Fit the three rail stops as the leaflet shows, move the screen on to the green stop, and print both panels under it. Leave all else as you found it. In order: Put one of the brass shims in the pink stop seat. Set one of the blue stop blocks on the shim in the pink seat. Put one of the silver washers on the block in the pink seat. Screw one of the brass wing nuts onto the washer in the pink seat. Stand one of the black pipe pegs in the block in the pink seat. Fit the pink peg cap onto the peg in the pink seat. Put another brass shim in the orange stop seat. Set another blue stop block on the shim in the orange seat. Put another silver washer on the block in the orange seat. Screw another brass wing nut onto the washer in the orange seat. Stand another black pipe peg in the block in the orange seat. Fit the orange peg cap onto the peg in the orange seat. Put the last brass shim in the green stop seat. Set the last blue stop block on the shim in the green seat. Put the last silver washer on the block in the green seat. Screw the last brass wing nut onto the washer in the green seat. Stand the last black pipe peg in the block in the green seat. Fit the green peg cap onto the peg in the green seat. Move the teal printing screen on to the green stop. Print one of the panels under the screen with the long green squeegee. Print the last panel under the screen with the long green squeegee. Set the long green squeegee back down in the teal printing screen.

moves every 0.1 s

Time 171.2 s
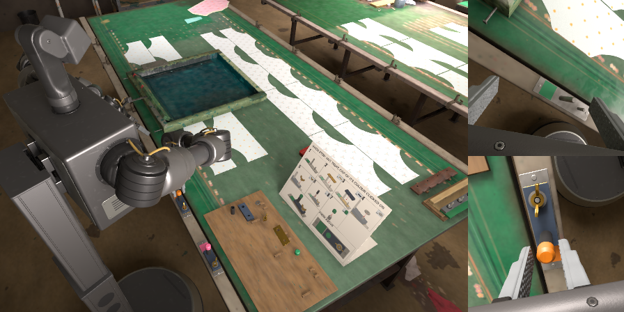C544 R433779481500600500413500451032e478682453 L381756562548585524570479432110e298657548

R500495499
R500484499
R501473500
R501466500500500501500
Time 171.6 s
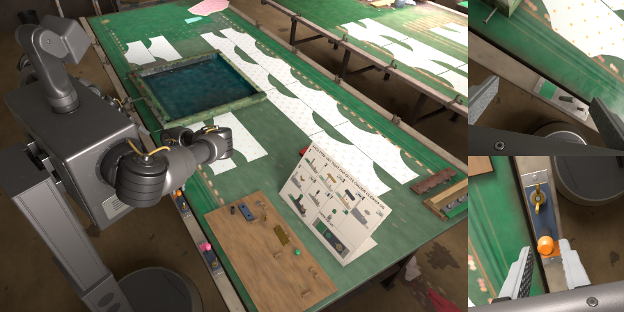C544 R433773481500600500413500451032e480679454 L381756562548585524570479432110e298657548

R500463500e508469510
R500463500e506462513
R500464500e503459514
R500469499e503465510
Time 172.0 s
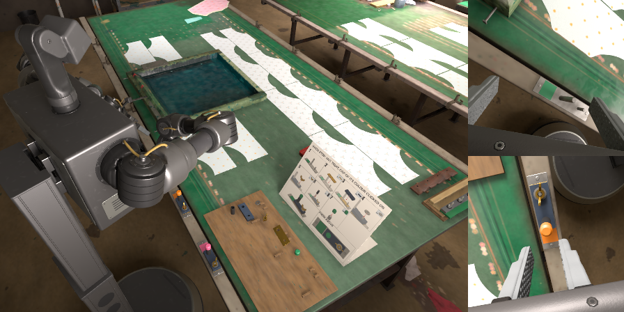C544 R433758481500600500413500451032e483665458 L381757562548585524570479432110e298657548

R500477499
R500488500
hold
hold
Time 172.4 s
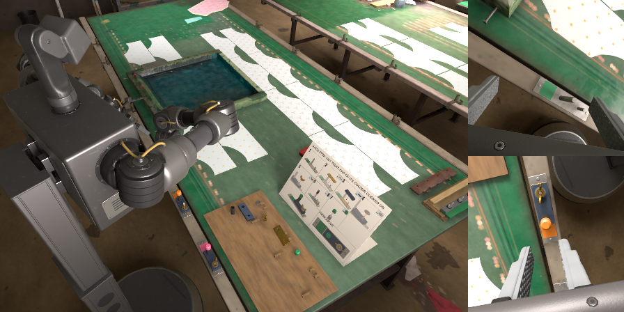C544 R433752481500600500413500451032e484659459 L381756562548585524570479432110e298657548

hold
hold
R500500499
L500496500
L500486500
